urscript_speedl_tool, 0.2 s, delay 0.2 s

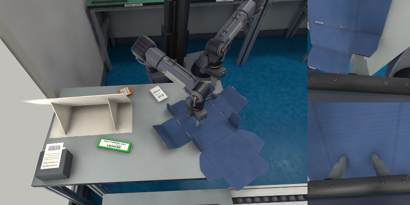R 173 876 525, 0 100 0, 51 0 -86, 60. L 300 828 716, 14 97 -18, -55 23 80, 0. Base. Camera 891, -3 81 59, 100 4 0

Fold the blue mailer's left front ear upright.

speedl(in_tool([-0.002, 0.001, 0.001, 0.00, 0.00, 0.00]), a=5) # right
rq_move(116) # right
speedl(in_tool([0.178, 0.007, 0.072, -0.47, 0.02, 0.19]), a=5) # left
rq_move(255) # left
set_base([0.000, 0.000, 0.00])
